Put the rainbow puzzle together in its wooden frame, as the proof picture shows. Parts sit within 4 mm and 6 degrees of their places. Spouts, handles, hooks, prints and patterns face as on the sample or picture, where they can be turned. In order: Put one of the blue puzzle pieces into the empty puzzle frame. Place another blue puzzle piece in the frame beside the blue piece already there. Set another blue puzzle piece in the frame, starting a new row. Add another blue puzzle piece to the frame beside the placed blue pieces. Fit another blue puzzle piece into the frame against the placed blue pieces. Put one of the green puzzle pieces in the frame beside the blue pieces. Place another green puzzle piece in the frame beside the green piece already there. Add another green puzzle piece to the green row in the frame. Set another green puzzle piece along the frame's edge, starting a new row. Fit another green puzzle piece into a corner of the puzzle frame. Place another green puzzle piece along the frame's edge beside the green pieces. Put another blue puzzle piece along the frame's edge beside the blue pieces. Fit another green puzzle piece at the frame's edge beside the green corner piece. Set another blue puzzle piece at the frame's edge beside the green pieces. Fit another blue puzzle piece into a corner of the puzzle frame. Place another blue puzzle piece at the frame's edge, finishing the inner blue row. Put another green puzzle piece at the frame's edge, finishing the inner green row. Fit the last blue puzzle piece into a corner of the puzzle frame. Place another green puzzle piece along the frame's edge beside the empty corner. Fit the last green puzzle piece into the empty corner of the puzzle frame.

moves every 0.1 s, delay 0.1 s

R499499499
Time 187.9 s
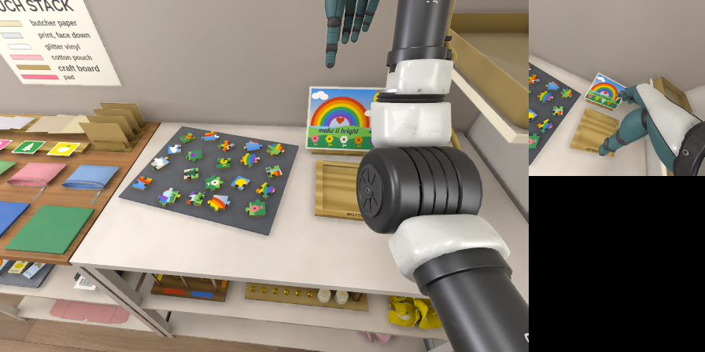C545 R532542373500600500531500595096t515488623i521606624m504606625r487607622l472604602e541555301 E518541

Rm500498500
Ri498500500m500481499r500489501l500498501
Ri496500500m500456485r500458494l502476507
Ri495500500m502444462r502436467l506446496
Rm502457456r503447447l507438468
Ri498500500m502481467r502475452l504461454
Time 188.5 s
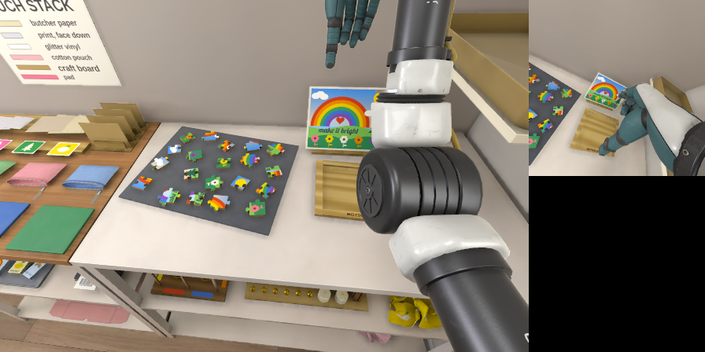C545 R532542373500600500531500595077t515488623i517605624m505554601r488552605l476565606e541555301 E518541

Rm501495486l501487464
Rm500498493l501500485
Rm500500495r500500498l501500497
Rl501500498 E491500
E467499
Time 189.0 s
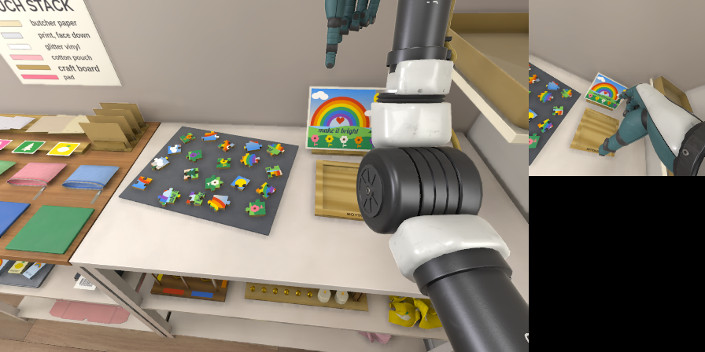C545 R531542373500600500531500595072t515488623i516605624m506544574r490540567l479539563e541555301 E518541

Rl500500498 E434497
Rl500500498 E400495
E374494
E361494
E365495
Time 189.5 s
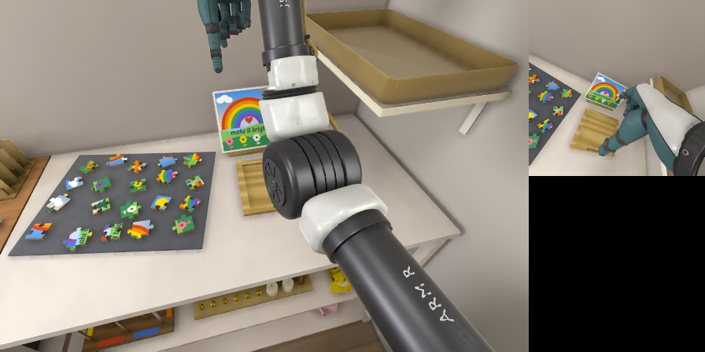C544 R462542369500600500482500598072t515488623i516605624m506544574r490540567l478539560e504555310 E490539

R499498498 E384495
E415497
hold
hold
hold
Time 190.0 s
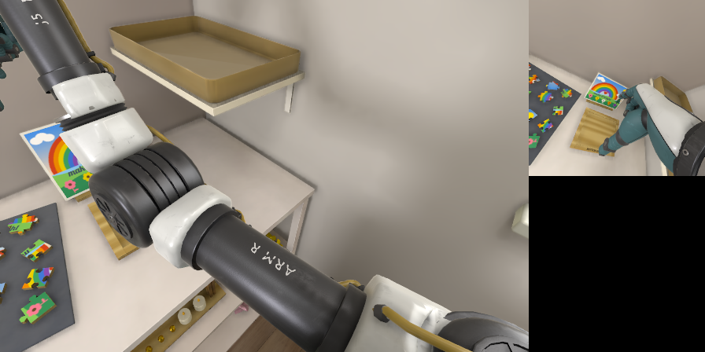C542 R409542340500600500443500582072t515488623i516605624m506544574r490540567l478539560e472555304 E465538

hold
hold
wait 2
B500501502
B501504509
B501508521
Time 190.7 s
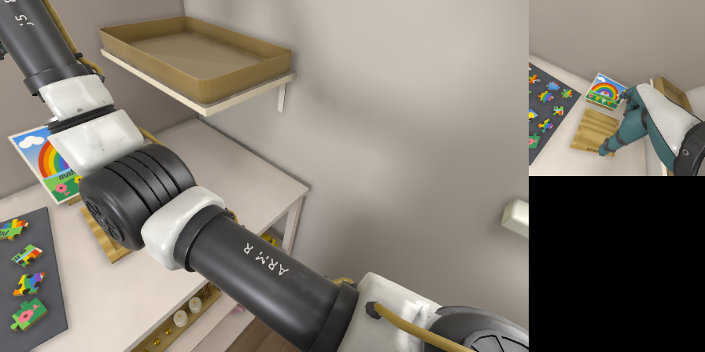C542 R407542338500600500442500581072t515488623i516605624m506544574r490540567l478539560e470555303 E465538

B502513535
B502518547
B502523557
B502527567
B503529573
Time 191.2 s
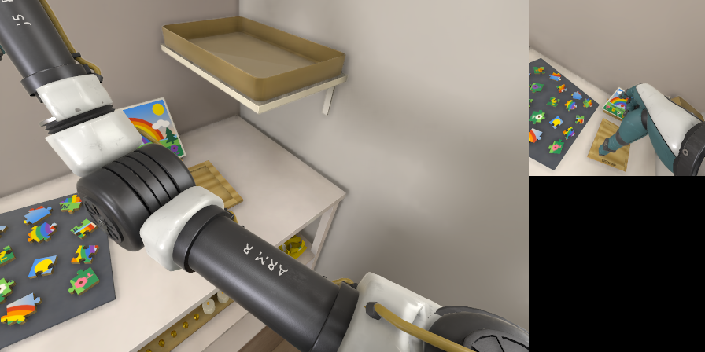C542 R407542338500600500442500581072t515488623i516605624m506544574r490540567l478539560e473555304 E465538

B503530578
B502531580
B502531580
B502531578
B502528573
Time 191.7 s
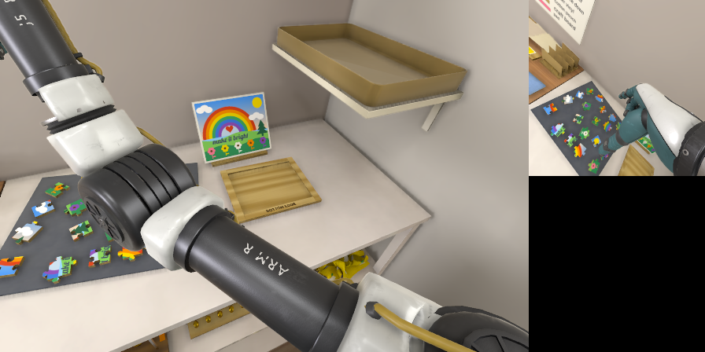C542 R407542338500600500442500581072t515488623i516605624m506544574r490540567l478539560e474555304 E465538

B502526568
B503523559
B502519548
B502514536
B501509525
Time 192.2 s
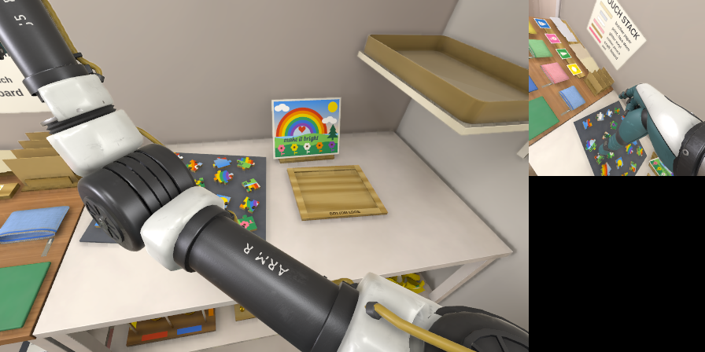C542 R407542338501600500442500581072t515488623i516605624m506544574r490540567l478539560e471555303 E465538

hold
hold
hold
B500500501
R499500500500501500500
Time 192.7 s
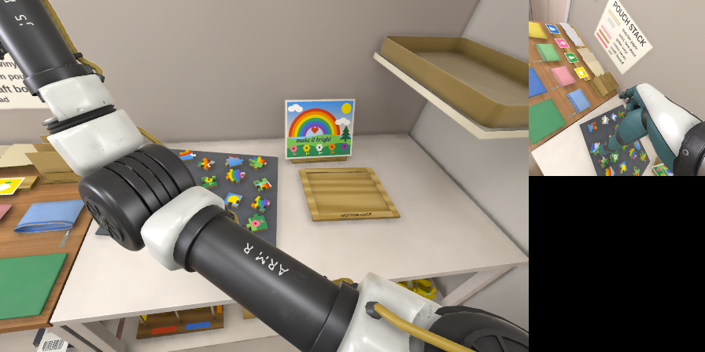C542 R407542338500600500442500581072t515488623i516605624m506544574r490540567l478539560e470555303 E465538

R498501504501503501500
R498502510502505502500
R500503516503507503500
R500504521504509504500
R500506526504511506500
